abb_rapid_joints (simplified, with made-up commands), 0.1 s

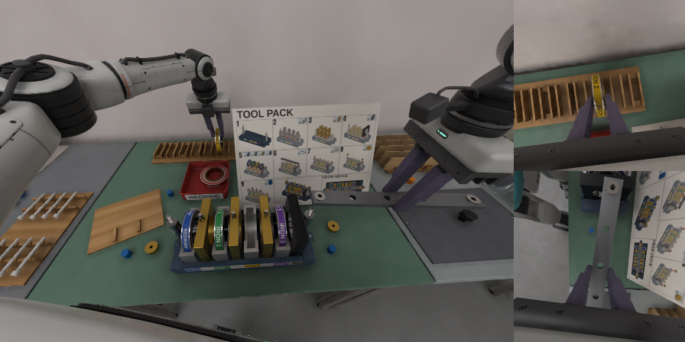R joints 102 54 -82 114 104 -103 -36, 399 -231 191, 0 0 -100, 99 14 0, 32. L joints 99 24 -107 49 96 -73 38, 687 261 101, 26 5 -97, 22 -98 1, 24. Torso joints 358. Base. Head 10 46. Camera 150 13 478, 69 12 -72, 17 -99 0
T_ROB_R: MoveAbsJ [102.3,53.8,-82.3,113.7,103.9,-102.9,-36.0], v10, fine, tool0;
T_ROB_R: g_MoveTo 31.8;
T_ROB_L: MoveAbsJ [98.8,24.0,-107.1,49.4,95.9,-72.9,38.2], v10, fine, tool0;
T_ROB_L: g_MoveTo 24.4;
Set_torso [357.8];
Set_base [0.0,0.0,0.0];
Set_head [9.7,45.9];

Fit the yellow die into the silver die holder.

T_ROB_R: MoveAbsJ [102.6,53.7,-82.2,113.7,104.2,-103.2,-35.9], v20, fine, tool0;
T_ROB_R: g_MoveTo 0.0;
T_ROB_L: MoveAbsJ [98.9,24.1,-107.1,49.6,95.9,-72.9,38.3], v10, fine, tool0;
T_ROB_L: g_MoveTo 0.0;
Set_base [0.2,0.0,0.0];
